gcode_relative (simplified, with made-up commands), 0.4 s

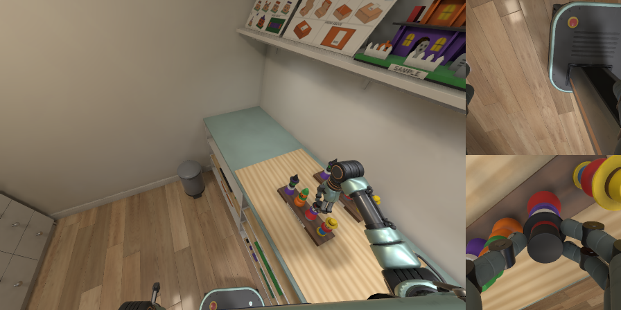R 442 -406 967, 0 0 -100, -98 22 0, 31, tips 0 -24 146, 12 24 147, -12 23 147. L 124 249 806, 0 0 -100, -1 -100 0, 126, tips 0 75 145, 12 -74 147, -12 -74 147. Base. Camera 132 -5 1614, 70 -4 -71, -5 -100 0

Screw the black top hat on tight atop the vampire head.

T1 G91 G1 X-0.4 Y0.4 Z0.0 A0.1 B0.1 C3.0 S27.6
T1 M100 (thumb) 0.0 2.0 0.0
T1 M100 (index) 0.0 -2.3 0.0
T1 M100 (middle) 0.0 -1.7 0.1
